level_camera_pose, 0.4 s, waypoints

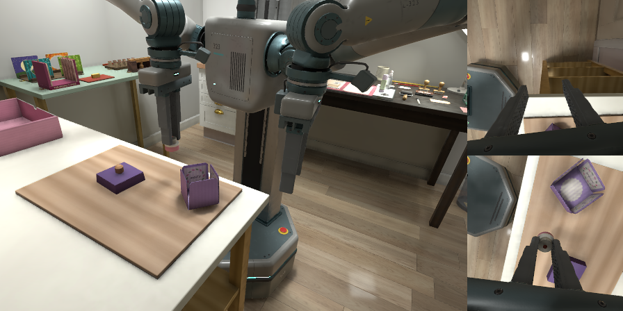R -138 279 606, 0 100 1, -39 1 -92, 23. L 122 278 444, 0 100 -1, -39 -1 -92, 60. Camera 404, 2 47 88, 100 -4 0
R465570402500600501461501408023 L530569361500600499461499408060

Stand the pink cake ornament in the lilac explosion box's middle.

R484569381500600500460500408021 L530570361500600499461499408060
